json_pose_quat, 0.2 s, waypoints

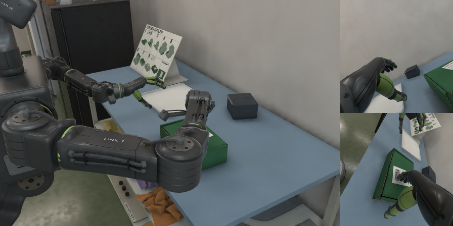R 501 -94 858, 8 -12 -99, 26 96 -10, 96, tips 15 -12 123, 21 106 124, 4 106 125, -12 107 121, -28 104 102. L 490 210 916, 75 -17 -64, -65 -1 -76, 83, tips 14 2 125, 21 -96 126, 4 -96 125, -12 -96 121, -27 -95 107. Base. Camera 104 -822 1437, 35 81 -48, 91 -41 -3
{"right": {"position": [0.501, -0.094, 0.858], "rotation": [0.050, 0.128, 0.989, -0.056], "gripper": 0.096, "thumb": [0.015, -0.012, 0.123], "index": [0.021, 0.106, 0.124], "middle": [0.004, 0.106, 0.125], "ring": [-0.012, 0.107, 0.121], "little": [-0.028, 0.104, 0.102]}, "left": {"position": [0.490, 0.210, 0.916], "rotation": [0.239, -0.616, 0.663, -0.352], "gripper": 0.083, "thumb": [0.014, 0.002, 0.125], "index": [0.021, -0.096, 0.126], "middle": [0.004, -0.096, 0.125], "ring": [-0.012, -0.096, 0.121], "little": [-0.027, -0.095, 0.107]}, "base": [0.000, 0.000, 0.000]}

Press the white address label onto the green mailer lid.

{"right": {"position": [0.497, -0.102, 0.844], "rotation": [0.049, 0.128, 0.989, -0.057], "index": [0.022, 0.106, 0.124], "middle": [0.004, 0.107, 0.126]}, "left": {"position": [0.489, 0.209, 0.917], "ring": [-0.013, -0.097, 0.121], "little": [-0.028, -0.097, 0.106]}}
